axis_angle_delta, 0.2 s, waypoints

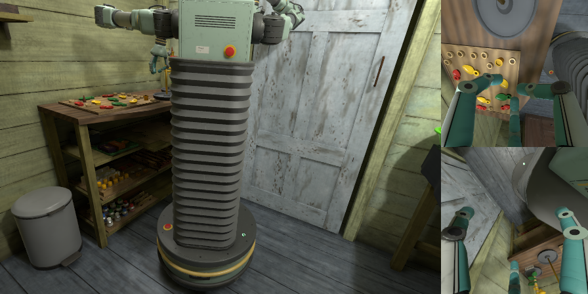R 238 -138 1171, 0 0 -100, 0 100 0, 142, tips 0 -82 147, 71 41 147, -71 41 147. L 359 372 983, -2 18 -98, 14 -97 -18, 34, tips 0 12 133, 27 -15 146, -27 -15 146. Base. Camera -997 -95 1117, 92 5 -39, 8 -100 6

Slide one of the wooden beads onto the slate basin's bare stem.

right position: 0.0 0.0 0.0; rotation: 0.93 -0.23 -0.27 0.1; index: 0.0 0.0 0.0
left position: -4.8 5.5 -2.3; rotation: 0.81 0.17 0.56 5.3; gripper: 3.4; thumb: 0.0 0.1 -0.1; index: 0.0 0.0 0.0; middle: 0.0 0.0 0.0
base: 0.0 0.0 0.0
